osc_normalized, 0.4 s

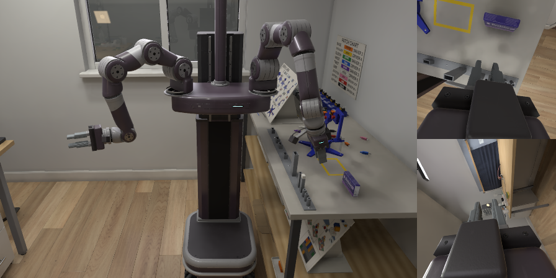R 302 -602 170, 35 -94 0, 8 3 -100, 26. L 388 368 143, -18 32 -93, 98 8 -16, 25. Base. Camera 1479 -42 725, -91 -1 -42, -1 100 -1

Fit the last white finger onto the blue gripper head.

[0.000, -0.003, -0.002, 0.000, 0.000, 0.000, 0.46, 0.120, -0.464, -0.119, 0.101, -0.192, -0.079, 0.47, 0.000, 0.000, 0.000]
